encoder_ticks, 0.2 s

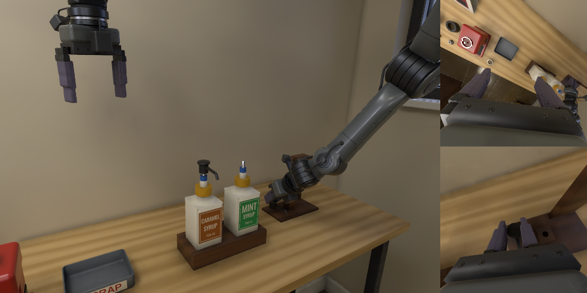R joints 37 17 -108 48 18 -29 -88, 526 -135 49, 71 10 -69, 14 -99 0, 30. L joints -38 110 20 133 -63 -3 -1, 326 370 429, 3 0 -100, 59 -81 2, 94. Torso joints 713. Base. Camera -289 283 485, 93 -26 -27, -26 -97 2
2465,2236,817,2598,2252,1722,1051,30,1610,3303,2279,3562,1327,2014,2039,94,713,0,0,2048

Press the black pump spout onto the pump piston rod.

2492,2288,821,2717,2249,1664,1028,0,1611,3303,2279,3562,1327,2014,2039,94,713,0,0,2048
